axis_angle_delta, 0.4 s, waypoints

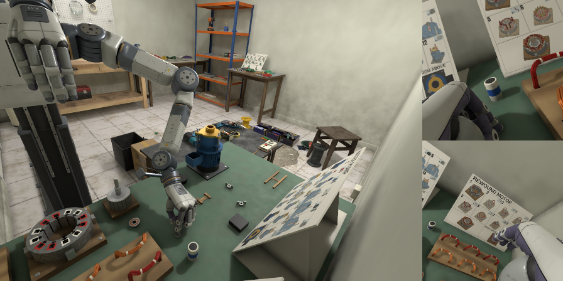R 440 115 430, 0 1 -100, 100 0 0, 96, tips 15 -12 123, 21 106 124, 4 106 125, -13 107 122, -28 104 102. L 569 286 11, 38 -28 -88, -91 -24 -32, 0, tips 21 -44 80, 17 -48 125, 6 -44 74, -10 -40 67, -22 -39 60. Base. Camera 920 115 537, -69 54 -48, 59 81 6

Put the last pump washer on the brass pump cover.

right position: 0.0 0.0 0.0; ring: 0.0 0.0 0.0
left position: -1.8 1.4 -0.2; rotation: 0.07 0.99 -0.12 0.3; thumb: 0.0 0.0 0.0; index: 0.0 0.0 0.0; middle: 0.0 0.0 0.0; ring: 0.0 0.0 0.0; little: 0.0 0.0 0.0
base: 0.0 0.0 0.0
